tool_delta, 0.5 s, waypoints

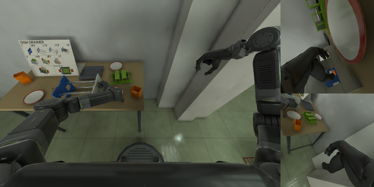R 337 335 399, 0 100 0, -57 0 82, 30, tips 15 24 124, 23 69 125, 7 69 125, -10 40 66, -21 39 60. L -320 564 447, -92 39 0, 0 0 -100, 61, tips 15 -8 124, 23 -85 125, 6 -84 125, -10 -40 66, -22 -39 59. Base. Head 0 52. Camera 629, 0 81 59, 100 0 0

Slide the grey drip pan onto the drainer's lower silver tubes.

R500500500500500500501t500500500i499500500m500501500r500500500l500500500 L490494431500500500501t500501500i500499500m500500500r500500500l500500500 E500499
